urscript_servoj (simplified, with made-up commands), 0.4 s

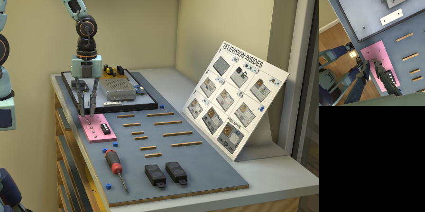R joints -30 14 -27 140 13 28 -88, 332 24 61, 0 0 -100, 98 -18 0, 17. Torso joints 397. Base. Camera 53 -1458 644, 32 88 -35, 95 -32 4
servoj([-0.5318, 0.2452, -0.4793, 2.4398, 0.2290, 0.4967, -1.5293])
rq_move(224)
set_torso([0.397])
set_base([0.000, 0.000, 0.0000])

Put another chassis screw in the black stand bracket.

servoj([-0.4829, 0.3048, -0.4338, 2.4457, 0.2942, 0.4364, -1.5925])
